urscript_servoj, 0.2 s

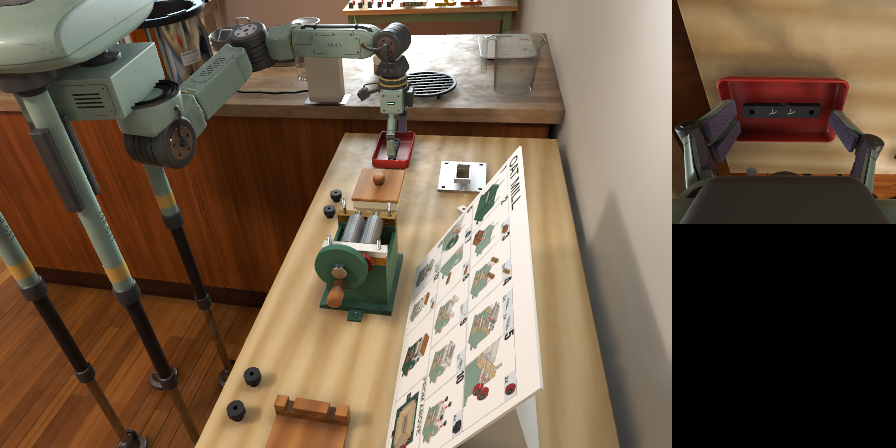R joints -74 103 87 94 -103 -92 -14, 706 234 35, 0 0 -100, -10 -99 0, 110. Torso joints 618. Base. Camera 750 -908 645, -15 79 -60, 99 12 -9
servoj([-1.2904, 1.7902, 1.5103, 1.6337, -1.7966, -1.6136, -0.2523])
rq_move(21)
set_torso([0.618])
set_base([0.000, 0.000, 0.0000])

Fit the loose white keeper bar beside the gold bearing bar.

servoj([-1.2144, 1.8142, 1.5077, 1.6056, -1.8186, -1.6204, -0.3840])
rq_move(0)
set_base([0.000, 0.000, -0.0001])
